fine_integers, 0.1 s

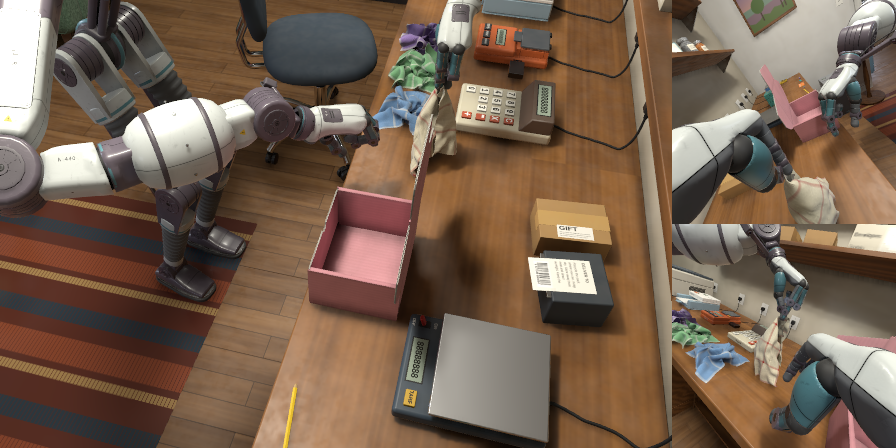R 628 -105 873, 14 39 -91, 81 48 33, 31, tips 21 23 153, 22 94 155, 9 54 93. L 753 49 970, 0 -16 -99, -34 93 -15, 0, tips 10 -54 150, 26 -56 152, 9 -56 78. Base. Camera 1005 -1024 1743, -28 60 -75, 91 42 0
62820,-10493,87259,-14352,-26522,-6433,3065,2136,2278,15350,2202,9361,15510,886,5406,9278,75305,4941,97020,5400,-30569,2444,0,956,-5448,15026,2642,-5611,15242,863,-5610,7849,0,0,0

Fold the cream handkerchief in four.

62816,-10498,87260,-14354,-26523,-6426,3052,2170,2230,15372,2196,9366,15507,886,5405,9225,75978,5502,101020,6102,-30200,3907,25,2366,-6854,14604,2917,-4253,14624,867,-5609,7834,0,-8,1
